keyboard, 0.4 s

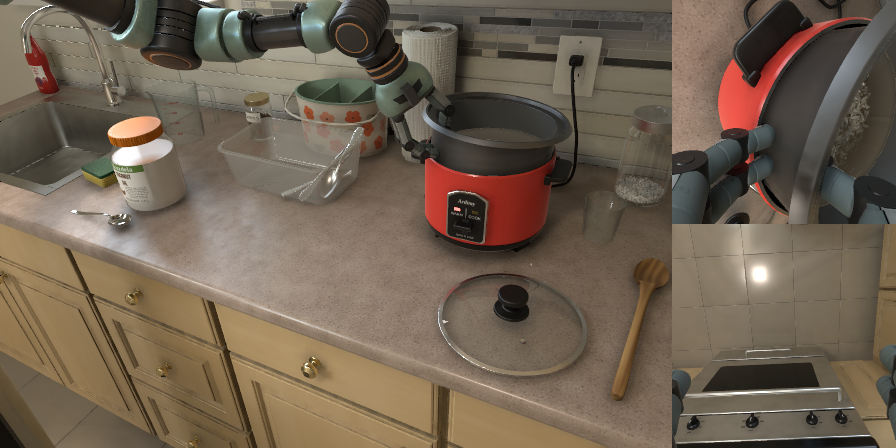R -191 292 -19, -1 100 0, 49 0 87, 126, tips 0 -75 146, 12 74 147, -12 74 147. L 129 391 785, 48 87 11, 83 -49 25, 4, tips 0 7 144, 12 -14 148, -12 -14 147. Camera 580, -5 56 82, 100 9 0

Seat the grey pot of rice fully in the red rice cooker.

R> a1 L> d1 f1 k2 j5 x4
